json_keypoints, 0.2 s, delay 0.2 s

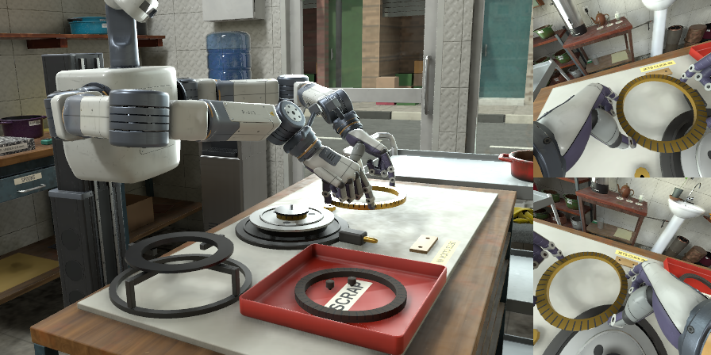R 630 -42 89, 9 39 -92, 98 -21 1, 58, tips 11 -2 124, 11 99 124, 6 44 73, -10 40 65, -21 39 58. L 642 108 89, 2 -40 -92, -100 -3 0, 58, tips 11 1 124, 11 -100 124, 6 -43 73, -10 -40 65, -21 -39 58. Base. Camera 895 -1125 406, -38 90 -23, 92 38 -3
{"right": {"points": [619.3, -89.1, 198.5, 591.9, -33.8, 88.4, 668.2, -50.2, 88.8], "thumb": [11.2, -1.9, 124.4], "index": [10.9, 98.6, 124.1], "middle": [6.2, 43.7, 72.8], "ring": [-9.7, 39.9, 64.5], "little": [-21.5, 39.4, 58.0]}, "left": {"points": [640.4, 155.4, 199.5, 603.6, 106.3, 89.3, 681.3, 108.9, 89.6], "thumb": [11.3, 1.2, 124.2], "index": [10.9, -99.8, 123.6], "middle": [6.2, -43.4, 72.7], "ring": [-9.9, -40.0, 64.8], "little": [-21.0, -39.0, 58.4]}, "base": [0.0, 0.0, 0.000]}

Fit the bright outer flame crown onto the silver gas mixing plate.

{"right": {"points": [530.2, -133.5, 215.5, 508.7, -79.5, 105.9, 570.7, -91.5, 106.0], "thumb": [15.5, 0.2, 125.0], "index": [16.0, 93.4, 126.1], "middle": [6.2, 43.7, 73.2], "ring": [-9.7, 39.9, 65.0], "little": [-21.3, 39.4, 57.8]}, "left": {"points": [551.0, 100.5, 216.2, 520.3, 51.5, 106.5, 583.0, 52.1, 106.6], "thumb": [15.1, 0.3, 124.6], "index": [15.0, -93.6, 125.3], "middle": [6.2, -43.4, 73.1], "ring": [-9.9, -40.1, 64.5], "little": [-21.5, -39.0, 59.2]}}
